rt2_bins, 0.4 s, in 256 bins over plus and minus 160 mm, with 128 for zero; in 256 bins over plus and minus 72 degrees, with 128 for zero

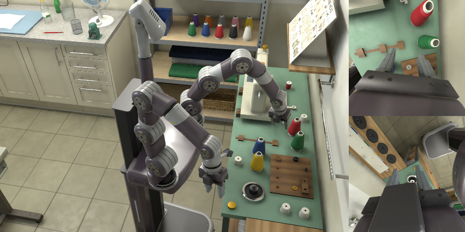R 300 -250 333, 13 -4 -99, -95 27 -14, 44. L 479 371 166, 16 27 -95, 96 -25 9, 57. Base. Camera 469 -1015 1418, -28 69 -67, 94 35 -4

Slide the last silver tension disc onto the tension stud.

0 128 128 128 128 128 128 137 142 77 73 111 139 135 101 128 128 128
